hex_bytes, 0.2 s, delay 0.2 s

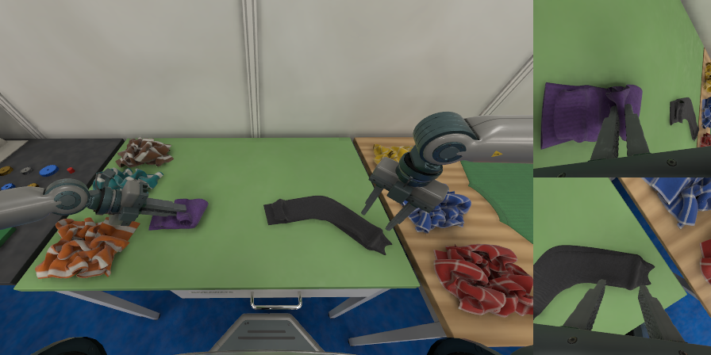R 299 464 273, 0 100 0, 71 0 -70, 56. L -273 534 338, 65 70 30, 64 -72 28, 10. Base. Head 0 48. Camera 1372, 0 74 67, 100 0 0

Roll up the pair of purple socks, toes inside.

8008008008008008008FD7FD82B7FF800800800C43800800800800800
